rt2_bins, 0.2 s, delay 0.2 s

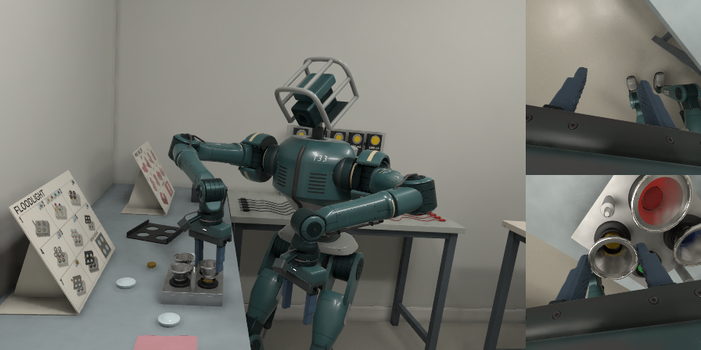R 498 -65 96, -5 1 -100, 0 -100 -1, 58. L 545 229 87, 0 -1 -100, -39 -92 1, 66. Base. Camera 1360 589 574, -84 -50 -20, -52 85 9

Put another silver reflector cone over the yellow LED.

0 128 128 128 128 128 128 142 128 128 128 128 128 128 103 128 128 128
